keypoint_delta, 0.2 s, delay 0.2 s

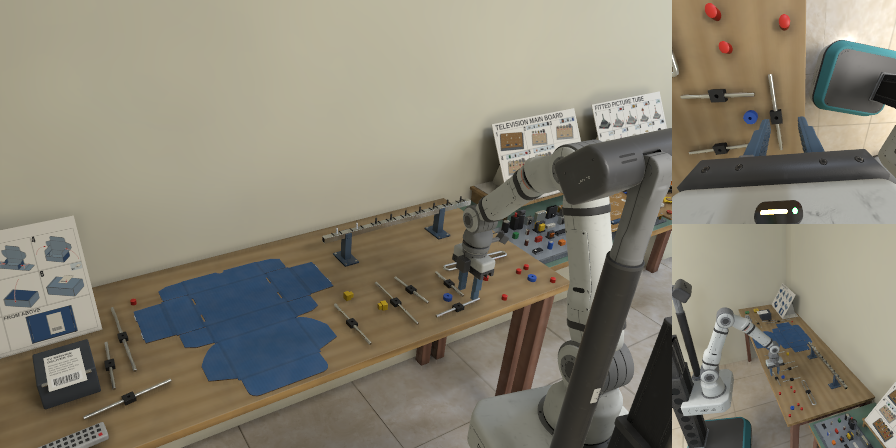R 378 931 1288, 0 100 0, 51 0 -86, 39. Base. Camera 1003, 1 49 87, 100 -2 0

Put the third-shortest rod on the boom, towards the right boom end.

R490521505499500500500500500
